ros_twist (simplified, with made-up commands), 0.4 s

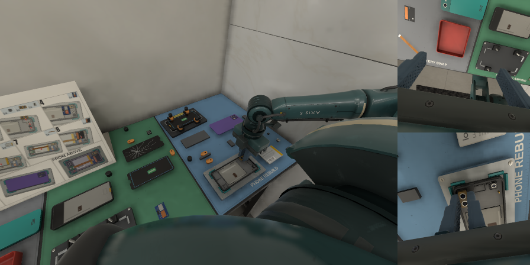R 292 -358 32, -1 0 -100, -100 2 1, 12. L 356 326 273, 0 0 -100, 0 -100 0, 110. Base. Head -32 45. Camera 98 -43 484, 60 -37 -71, -53 -85 0

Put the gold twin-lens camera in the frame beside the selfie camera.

right_twist: {linear: {x: 0.000, y: 0.000, z: 0.000}, angular: {x: 0.00, y: 0.00, z: 0.00}}
right_gripper: {position: 0.027}
left_twist: {linear: {x: 0.000, y: 0.000, z: 0.000}, angular: {x: 0.00, y: 0.00, z: 0.00}}
left_gripper: {position: 0.110}
cmd_vel: {linear: {x: 0.000, y: 0.000}, angular: {z: 0.000}}
head: {pan: 0.00, tilt: 0.00}
